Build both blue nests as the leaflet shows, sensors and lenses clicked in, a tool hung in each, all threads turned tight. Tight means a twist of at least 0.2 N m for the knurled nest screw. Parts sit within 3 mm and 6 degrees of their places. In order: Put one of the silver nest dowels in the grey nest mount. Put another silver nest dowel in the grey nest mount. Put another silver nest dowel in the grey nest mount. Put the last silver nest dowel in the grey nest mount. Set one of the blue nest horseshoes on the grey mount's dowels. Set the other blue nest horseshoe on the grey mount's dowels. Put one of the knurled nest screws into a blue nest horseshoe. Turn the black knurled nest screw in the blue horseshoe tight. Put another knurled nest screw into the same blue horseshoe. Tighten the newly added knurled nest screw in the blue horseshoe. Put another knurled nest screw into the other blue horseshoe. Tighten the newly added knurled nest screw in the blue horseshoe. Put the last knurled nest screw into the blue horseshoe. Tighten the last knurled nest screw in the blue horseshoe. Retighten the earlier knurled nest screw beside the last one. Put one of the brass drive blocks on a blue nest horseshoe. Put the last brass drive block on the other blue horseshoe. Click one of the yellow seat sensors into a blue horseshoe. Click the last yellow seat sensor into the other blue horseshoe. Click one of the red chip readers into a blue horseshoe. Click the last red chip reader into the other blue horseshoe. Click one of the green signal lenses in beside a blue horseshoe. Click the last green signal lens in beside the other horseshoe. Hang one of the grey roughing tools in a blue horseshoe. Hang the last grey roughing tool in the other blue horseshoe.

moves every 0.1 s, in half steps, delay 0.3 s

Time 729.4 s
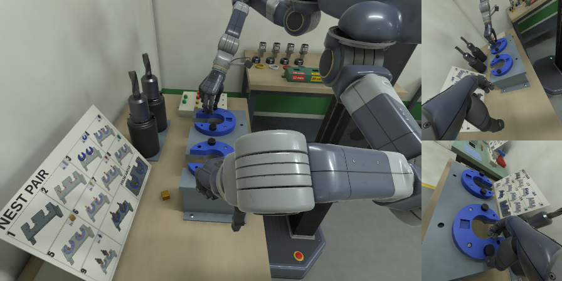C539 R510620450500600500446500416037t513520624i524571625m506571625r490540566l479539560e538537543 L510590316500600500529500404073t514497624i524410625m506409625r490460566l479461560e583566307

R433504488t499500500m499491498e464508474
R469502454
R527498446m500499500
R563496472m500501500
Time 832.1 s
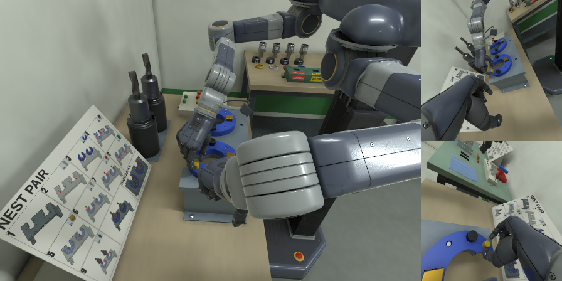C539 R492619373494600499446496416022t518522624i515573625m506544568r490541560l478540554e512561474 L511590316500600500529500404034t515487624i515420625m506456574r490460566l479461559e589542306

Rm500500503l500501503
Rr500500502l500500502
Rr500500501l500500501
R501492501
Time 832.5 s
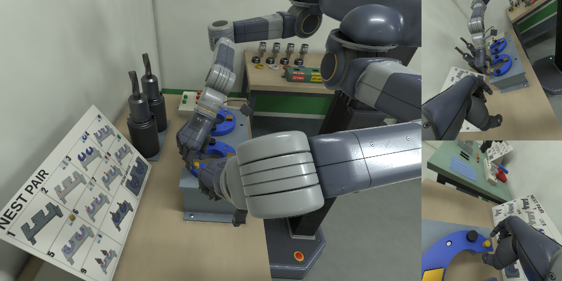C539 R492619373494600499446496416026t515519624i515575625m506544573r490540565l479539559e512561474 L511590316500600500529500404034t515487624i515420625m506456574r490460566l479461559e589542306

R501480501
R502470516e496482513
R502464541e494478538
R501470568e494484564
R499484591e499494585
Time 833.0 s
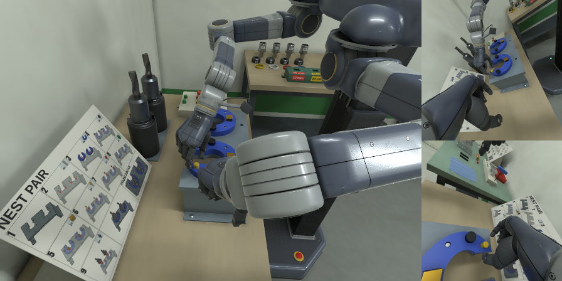C539 R492615374493600499446495416026t515519624i515575625m506544574r490540566l479539560e511559476 L511590316500600500529500404034t515487624i515420625m506456574r490460566l479461559e589542306

R500496603500500497500e506502595
R500500606e513500596
R499502605e522500599
R499500605501500499500e529500594
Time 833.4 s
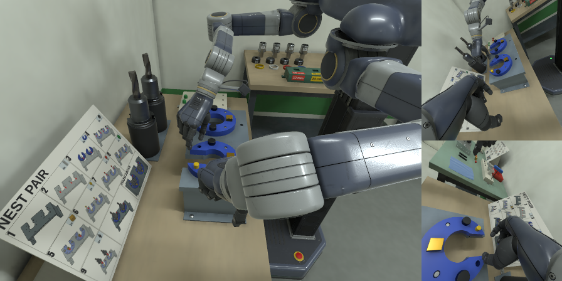C539 R491611392494600498446495416026t515519624i515575625m506544574r490540566l479539560e511557494 L511590316500600500529500404034t515487624i515420625m506456574r490460566l479461559e589542306

R500500603e536500593
R499500605e543498588
R499498605501500499500e550494587
R499498605500500497500e557494582
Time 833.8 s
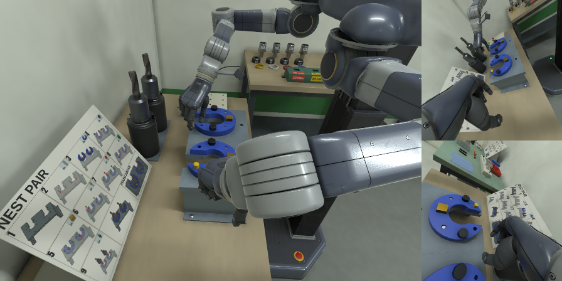C539 R491611415494600499446496416026t515519624i515575625m506544574r490540566l479539560e517557516 L511590316500600500529500404034t515487624i515420625m506456574r490460566l479461559e589542306

R499500605
R499500605501500499500
R499500605503498497500
R499500605e573496560
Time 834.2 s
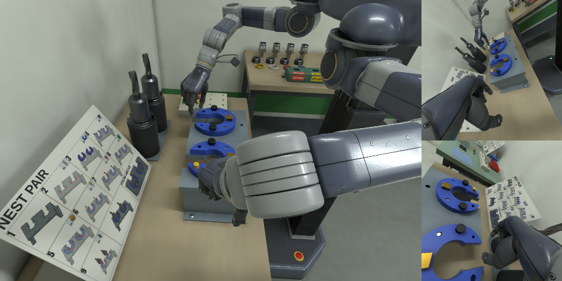C539 R490611438495600498446496416026t515519624i515575625m506544574r490540566l479539560e530557536 L511590316500600500529500404034t515487624i515420625m506456574r490460566l479461559e589542306

R499498605500500497500e573500548
R499498605e574508541
R499500605e571510533
R499502605501500499500e566508527
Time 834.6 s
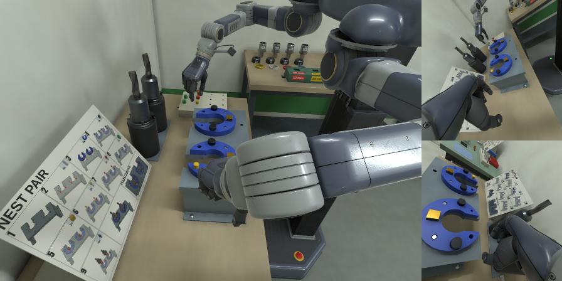C539 R489611461497600499446498416026t515519624i515575625m506544574r490540566l479539560e547557549 L511590316500600500529500404034t515487624i515420625m506456574r490460566l479461559e589542306

R498506603e557512519
R499514602501500499500e555518515
R500528598e544524506
R499546591501500499500e537530502
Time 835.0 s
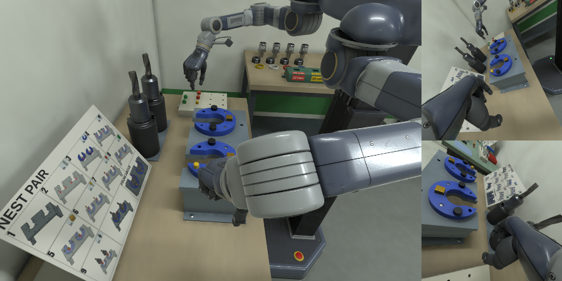C539 R489612481498600499446498416026t515519624i515575625m506544574r490540566l479539560e559558555 L511590316500600500529500404034t515487624i515420625m506456574r490460566l479461559e589542306

R500566575e524540495
R500582555501500499500e513546490
R501588537e504544487
R502588521501500499500e497540486
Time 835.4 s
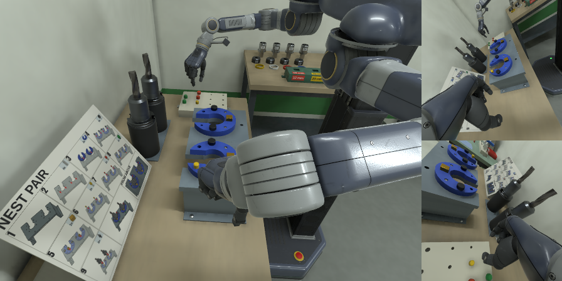C539 R488622504499600499446499416026t515519624i515575625m506544574r490540566l479539560e571567556 L511590316500600500529500404034t515487624i515420625m506456574r490460566l479461559e589542306

R502572510e496534487
R501546501
R503524500
R503508500
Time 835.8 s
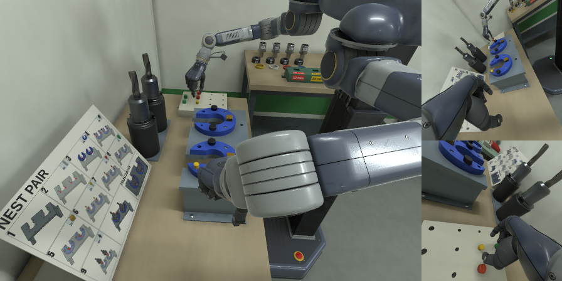C539 R488641509500600500446500416026t515519624i515575625m506544574r490540566l479539560e572576554 L511590316500600500529500404034t515487624i515420625m506456574r490460566l479461559e589542306

hold
hold
hold
hold
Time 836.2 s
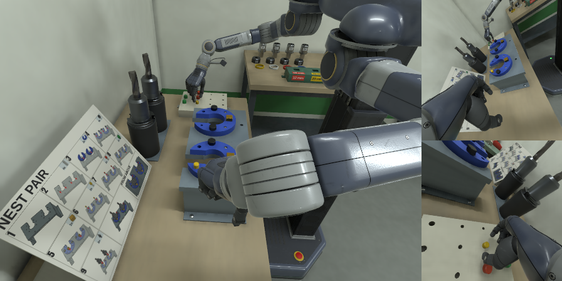C539 R488644509500600500446500416026t515519624i515575625m506544574r490540566l479539560e572578553 L511590316500600500529500404034t515487624i515420625m506456574r490460566l479461559e589542306

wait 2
R500508500t500505500i500495500
R500516500
R499520499i500495500
R497518500t500504500i500495500
R500510500i500495500
